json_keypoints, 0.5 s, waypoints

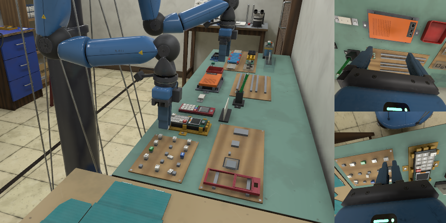R 339 -166 51, 0 -1 -100, -5 100 -1, 13. L 407 383 137, 0 0 -100, 0 100 0, 94. Base. Camera 608 -871 440, -31 85 -42, 93 35 2
{"right": {"points": [339.3, -164.7, 170.7, 340.2, -182.6, 50.9, 338.4, -149.2, 50.5]}, "left": {"points": [407.3, 382.5, 256.8, 407.3, 439.7, 136.9, 407.2, 325.7, 136.7]}, "base": [0.0, 0.0, 0.000]}

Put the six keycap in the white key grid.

{"right": {"points": [345.1, -86.3, 166.9, 345.0, -96.8, 46.9, 344.1, -76.3, 46.9]}, "left": {"points": [407.3, 382.8, 256.7, 407.2, 439.8, 136.7, 407.2, 325.8, 136.7]}, "base": [0.0, 0.1, 0.000]}
